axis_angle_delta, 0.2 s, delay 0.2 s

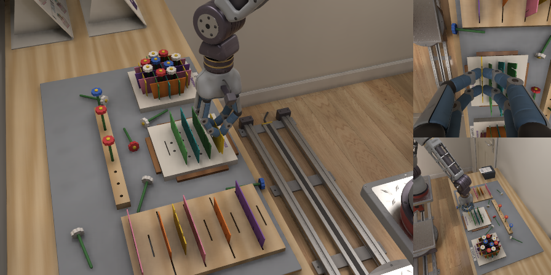R 608 -350 107, 3 8 -100, 100 -1 3, 0, tips 18 -6 146, 18 7 146, -18 7 146, -18 -6 146. Base. Camera 862 333 777, -23 -68 -70, -95 32 0

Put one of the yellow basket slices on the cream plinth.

position: -0.6 -3.9 -1.1; rotation: 0.36 -0.93 -0.01 0.4; thumb: 0.0 1.0 -0.5; index: 0.0 -1.3 -0.7; middle: 0.0 -1.4 -0.7; ring: 0.0 1.4 -0.7
